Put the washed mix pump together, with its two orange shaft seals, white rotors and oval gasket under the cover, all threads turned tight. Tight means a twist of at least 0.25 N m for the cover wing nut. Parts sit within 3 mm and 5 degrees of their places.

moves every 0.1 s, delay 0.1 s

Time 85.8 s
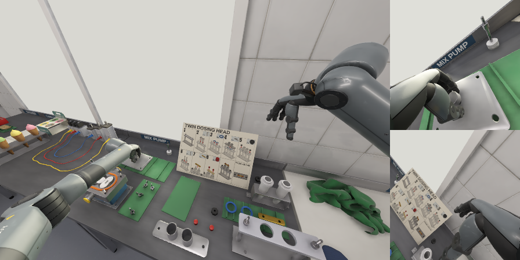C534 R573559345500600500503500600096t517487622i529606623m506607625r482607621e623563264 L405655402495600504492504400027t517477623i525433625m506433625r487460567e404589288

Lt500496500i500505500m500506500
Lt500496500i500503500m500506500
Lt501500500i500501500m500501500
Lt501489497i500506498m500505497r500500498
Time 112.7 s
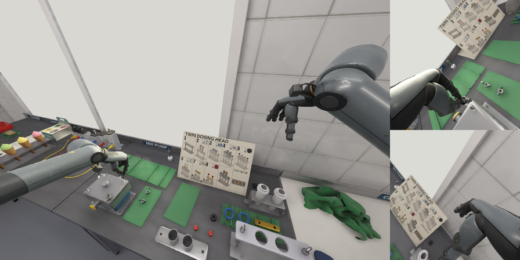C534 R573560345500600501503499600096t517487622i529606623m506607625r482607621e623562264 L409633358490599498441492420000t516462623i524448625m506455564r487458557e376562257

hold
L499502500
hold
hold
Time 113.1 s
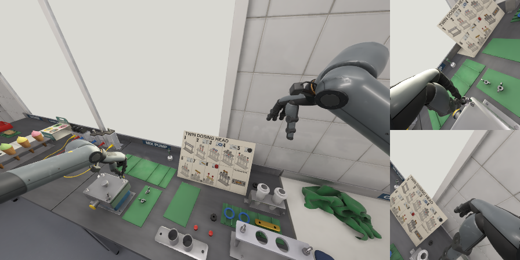C534 R573559345500600500503500600096t517487622i529606623m506607625r482607621e623562264 L407635358490599497441492420000t516462623i524448625m506455564r487458557e376562257

L500503498500500497500
L499507496501500494500
L498509495501500493500
L497509495501500493500
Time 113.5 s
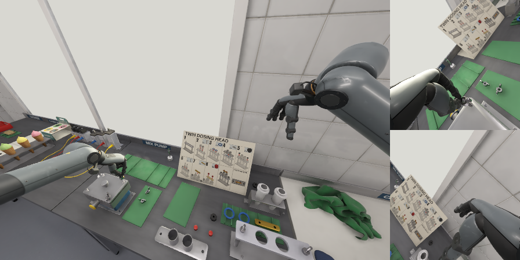C534 R573559345500600500503500600096t517487622i529606623m506607625r482607621e623562264 L407637357496600498440496420000t516462623i524448625m506455564r487458557e376562256

L498508498501500495500
L500507501501500497500
hold
L500502501
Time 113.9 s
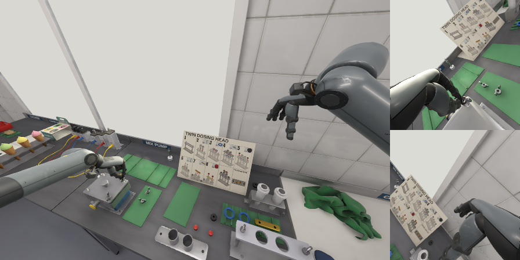C534 R573559345500600500503499600096t517487622i529606623m506607625r482607621e623562264 L407640357502600499440501420000t516462623i524448625m506455564r487458557e376564255

L500500500
hold
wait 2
L500501500
L499503501
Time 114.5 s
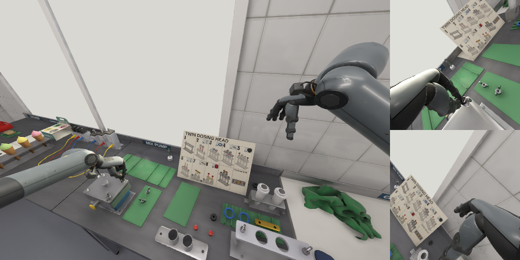C534 R573559345500600500503500600096t517487622i529606623m506607625r482607621e623562264 L407640357502600499440501420000t516462623i524448625m506455564r487458557e376565256

L499505502
L499505502
L499505501
L500505499
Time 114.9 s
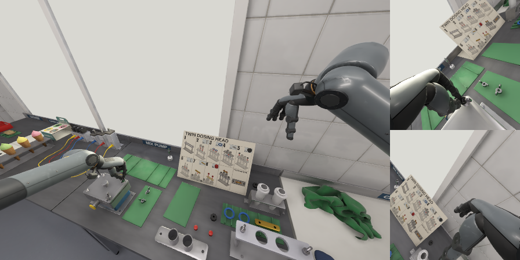C534 R573559345500600500503500600096t517487622i529606623m506607625r482607621e623562264 L407642358502600499440501420000t516462623i524448625m506455564r487458557e376566256

L500504499
hold
hold
hold
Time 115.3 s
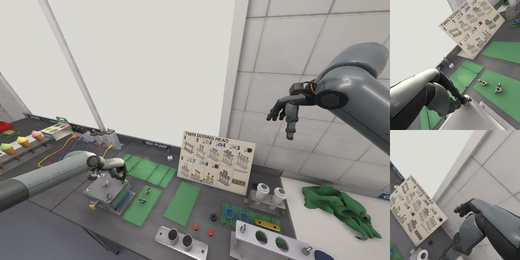C534 R573559345500600500503500600096t517487622i529606623m506607625r482607621e623562264 L407644357502600499440501420000t516462623i524448625m506455564r487458557e376567256

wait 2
Lt502495498i500505498
Lt499500500i500501500
Lt500501500i500499500
Lt500502500i500499500
Lt500502500i500498500
Lt500503500i500498500
Lt501506500i501492499m500501504r500501504
Lt501504500m500500506r500501505
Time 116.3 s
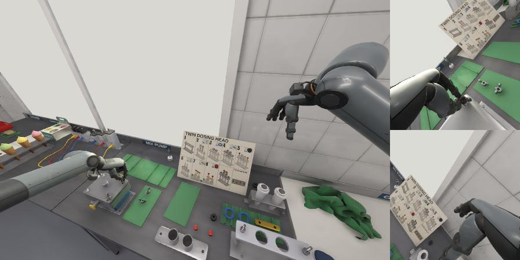C534 R573559345500600500503500600096t517487622i529606623m506607625r482607621e623562264 L407644358502600499440501420001t516466623i524443625m506455565r487458558e376567256

Li501495500m500500506r500501505
Lm500500506r500501505
Lm500501505r500501505
hold
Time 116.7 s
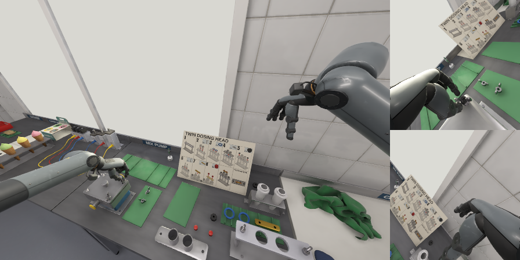C534 R573559345500600500503500600096t517487622i529606623m506607625r482607621e623562264 L407644358502600499440501420005t517469623i525438625m506456572r487460564e376567256

L500495500t500501500m500500502
L500487500
L503482500500501501500
L509484501500503501500
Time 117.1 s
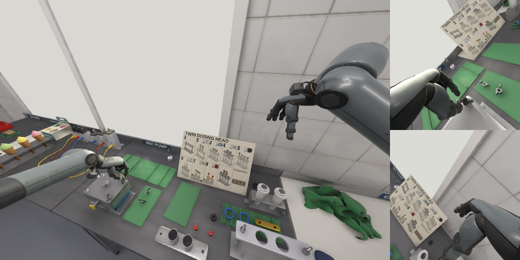C534 R573559345501600500503500600096t517487622i529606623m506607625r482607621e623562264 L407639357502600499440500420006t517470623i525438625m506456575r487460566e376565256

L516489502500507501500
L524495502499511502500
L529503502500514503500
L531512502500516503500
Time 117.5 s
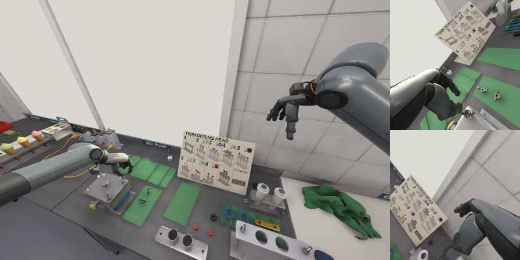C534 R573559345501600501503499600096t517487622i529606623m506607625r482607621e623562264 L414636358499600499431499428006t517470623i525438625m506456575r487460566e377565258

L530520501500516503500
L527524501500516503500
L525528501501516503500e512518518
L524530502501516503500
